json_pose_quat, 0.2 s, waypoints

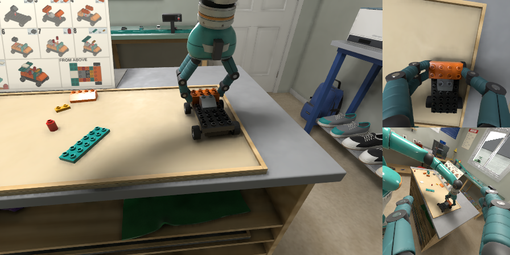R 290 -242 407, 45 86 -23, 84 -33 43, 126, tips 0 -75 146, 12 74 147, -12 74 147. L 585 11 61, 23 7 -97, 27 -96 -1, 58, tips 0 36 145, 12 -38 146, -12 -38 146. Base. Head 5 35. Camera 195 8 239, 81 7 -58, 9 -100 0
{"right": {"position": [0.290, -0.242, 0.407], "rotation": [0.192, -0.564, -0.547, -0.588], "gripper": 0.126, "thumb": [0.000, -0.075, 0.146], "index": [0.012, 0.074, 0.147], "middle": [-0.012, 0.074, 0.147]}, "left": {"position": [0.585, 0.011, 0.061], "rotation": [0.022, -0.984, -0.133, -0.119], "gripper": 0.058, "thumb": [0.000, 0.036, 0.145], "index": [0.012, -0.038, 0.146], "middle": [-0.012, -0.038, 0.146]}, "base": [0.000, 0.000, 0.000], "head": [0.090, 0.619]}

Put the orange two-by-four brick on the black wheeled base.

{"right": {"rotation": [0.191, -0.563, -0.547, -0.589]}, "left": {"position": [0.585, 0.011, 0.059], "rotation": [0.017, -0.984, -0.133, -0.119], "thumb": [0.000, 0.038, 0.145], "index": [0.012, -0.040, 0.146], "middle": [-0.012, -0.040, 0.146]}}
